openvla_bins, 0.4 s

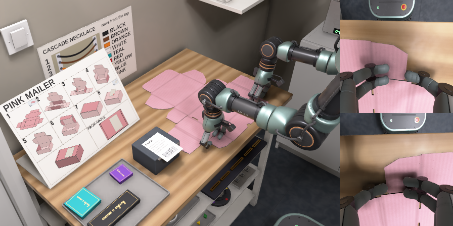R 358 -52 1467, -7 81 58, -66 40 -64, 26, tips 0 -24 131, 12 19 130, -12 19 130. L 157 99 1296, 10 68 73, -65 60 -46, 26, tips 0 23 130, 12 -20 131, -12 -20 131. Base. Camera 927, -1 -76 -65

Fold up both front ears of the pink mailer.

127 123 124 113 119 138 47 128 130 127 128 128 128 128 128 128 128 122 124 143 137 117 48 128 127 128 128 128 128 128 128 128 128 128 128
